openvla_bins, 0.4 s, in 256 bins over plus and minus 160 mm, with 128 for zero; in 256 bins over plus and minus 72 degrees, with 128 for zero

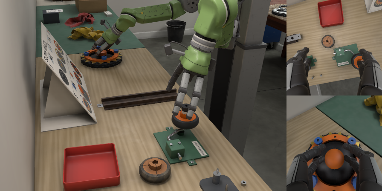R -227 -241 1590, -63 49 61, 44 -43 79, 44, tips 18 -30 146, 18 30 146, -18 33 147, -18 -32 147. L 97 11 832, -32 87 38, -3 -41 91, 126, tips 18 74 147, 18 -74 147, -18 -74 147, -18 74 147. Base. Camera 1438, 1 -88 -48

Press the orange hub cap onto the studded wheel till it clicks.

128 132 131 128 128 128 88 128 128 128 128 128 128 128 126 126 128 130 127 128 128 128 128 128 128 255 128 128 128 128 128 128 128 128 128 128 128 128 128 128 128
